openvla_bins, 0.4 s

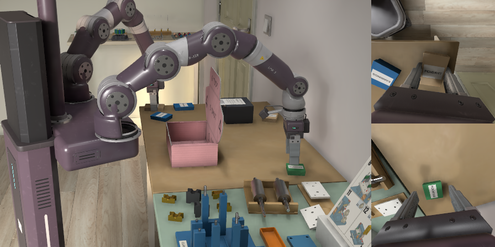R 328 97 1453, 5 94 34, 9 -34 94, 76. L -133 -75 2034, 4 94 34, 4 -34 94, 53. Base. Camera 646, 1 -94 -34

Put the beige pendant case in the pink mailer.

128 128 128 128 128 128 207 134 85 95 128 128 128 136 128 128 128
